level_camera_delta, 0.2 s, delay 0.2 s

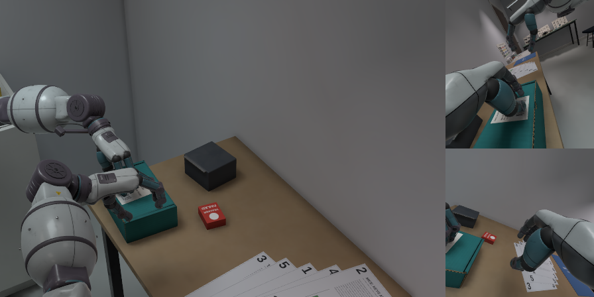R -194 1034 1182, 39 90 20, 86 -43 26, 60, tips 22 18 154, 30 98 155, 6 98 155. L -274 1133 1372, 20 92 -35, -68 39 63, 15, tips 21 -40 153, 30 -75 155, 5 -76 154. Base. Camera 1235, 0 59 81, 100 0 0

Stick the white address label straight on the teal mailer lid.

R502502500500500500501t500500500i500500500m500500500 L502498500499500501501t500500500i500500500m500500500 B500500500
